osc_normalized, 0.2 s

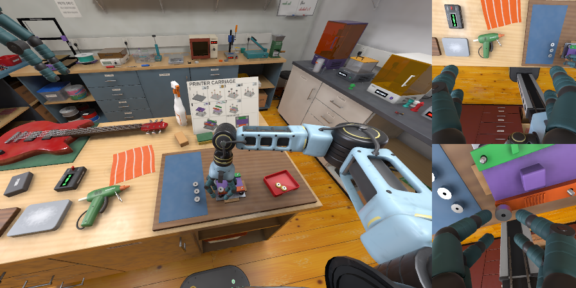R 372 -72 956, -27 9 -96, -33 -95 0, 29, tips 19 -23 131, 19 22 131, -19 22 131, -19 -22 131. L 476 304 1351, 0 0 -100, 0 -100 0, 112, tips 19 66 131, 19 -66 131, -19 -66 131, -19 66 131. Base. Head -10 45. Camera 134 -14 1448, 69 -12 -71, -17 -98 0

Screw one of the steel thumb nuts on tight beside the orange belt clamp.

[0.008, -0.044, -0.005, 0.000, -0.001, 0.674, 0.48, 0.000, 0.000, 0.000, 0.000, 0.000, 0.000, 0.000, 0.000, 0.000, 0.000, 0.000, 0.000, 0.001, 0.002, -0.001, 0.000, 0.000, 0.000, -1.00, 0.000, 0.000, 0.000, 0.000, 0.000, 0.000, 0.000, 0.000, 0.000, 0.000, 0.000, 0.000, 0.000, 0.000, 0.000, 0.000, 0.000]
